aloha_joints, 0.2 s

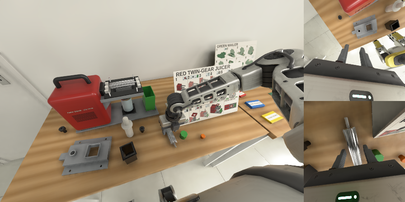R joints 90 46 -122 118 -107 62 76, 346 -183 27, 0 0 -100, 0 -100 0, 52. L joints 132 63 -108 106 -66 104 4, 381 300 356, 0 0 -100, -64 -76 0, 34. Torso joints 435. Base. Head -16 45. Camera 118 -23 510, 68 -20 -71, -28 -96 0
[2.310, 1.095, -1.881, 1.858, -1.155, 1.819, 0.062, 0.31, 1.564, 0.795, -2.130, 2.058, -1.859, 1.085, 1.331, 0.48, 0.435, 0.000, 0.000, 0.000, -0.280, 0.787]

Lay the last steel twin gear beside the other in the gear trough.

[2.310, 1.095, -1.881, 1.858, -1.155, 1.818, 0.062, 0.31, 1.559, 0.794, -2.130, 2.053, -1.865, 1.080, 1.332, 0.48, 0.435, 0.000, 0.000, 0.000, -0.279, 0.787]
